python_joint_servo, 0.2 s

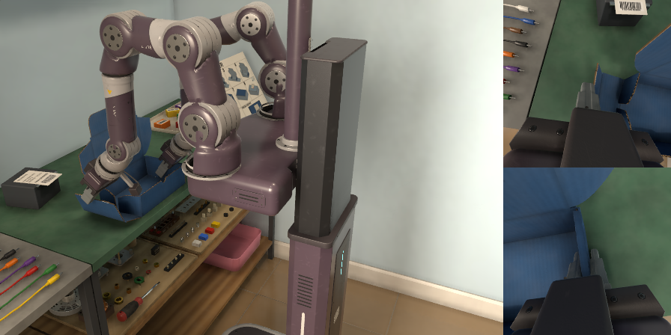R joints -12 27 69 85 15 -37 -4, 450 -140 28, 61 -3 -79, 1 -100 4, 15. L joints -1 12 64 101 4 -36 -1, 446 193 101, 63 3 -78, 4 -100 -1, 0. Torso joints 759. Base. Camera -429 987 731, 39 -81 -44, -90 -44 0
right.servo_j([-0.213, 0.463, 1.199, 1.478, 0.260, -0.654, -0.069])
right.gripper.move(0.015)
left.servo_j([-0.013, 0.213, 1.113, 1.757, 0.068, -0.621, -0.023])
left.gripper.move(0.000)
torso.move(0.759)
base.move(0.000, 0.000, 0.000)

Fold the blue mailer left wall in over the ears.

right.servo_j([-0.226, 0.491, 1.210, 1.456, 0.285, -0.692, -0.077])
right.gripper.move(0.012)
left.servo_j([-0.149, 0.167, 1.071, 1.795, 0.209, -0.569, -0.040])
left.gripper.move(0.014)
torso.move(0.758)
